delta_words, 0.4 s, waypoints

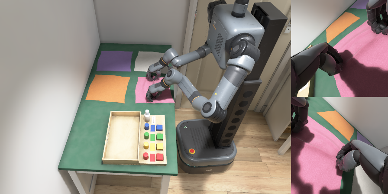R 58 1036 1169, 0 100 -1, -100 0 4, 1, tips 18 44 119, 25 60 123, 6 64 123, -14 62 121. L 58 1036 997, 0 100 0, 100 0 -4, 5, tips 18 -40 120, 25 -58 122, 6 -65 123, -14 -61 121. Base. Camera 1051, 0 72 69, 100 0 0

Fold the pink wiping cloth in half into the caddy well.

R right 1 down 3 tipaway 0 open 7t499493503i500501501m500499501r500498500 L right 1 down 4 tipaway 0 open 1t500502501i500500501m500502500r500502500 B500500500
